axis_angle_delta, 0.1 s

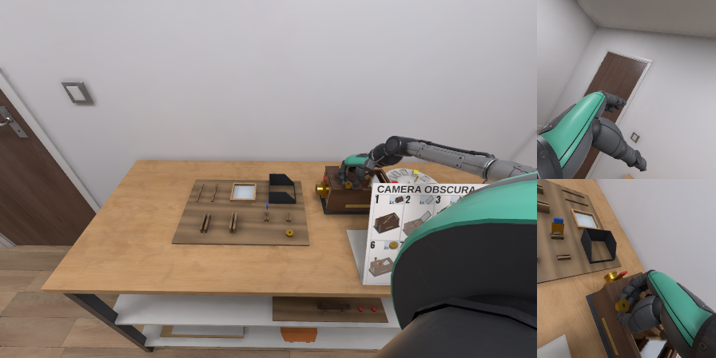R 433 -565 146, -2 -1 -100, 99 12 -2, 17, tips 14 30 124, 24 63 125, 6 60 125, -10 40 62, -21 39 56. L 380 459 682, 69 -71 -15, -69 -58 -44, 96, tips 15 12 123, 21 -106 124, 4 -106 125, -13 -107 122, -28 -104 102. Base. Head -30 41. Camera 75 -42 667, 65 -37 -66, -50 -87 0

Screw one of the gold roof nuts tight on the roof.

right position: 0.1 0.1 0.1; rotation: -0.02 -0.03 -1.00 15.0; gripper: 0.2; thumb: 0.1 1.2 -0.3; index: -0.1 -0.8 -0.3; middle: 0.0 -0.6 -0.3; ring: 0.0 0.0 -0.3; little: 0.1 0.0 -0.2
left position: 0.1 0.0 0.0
base: 0.0 0.0 0.0
head: 0.1 -0.1
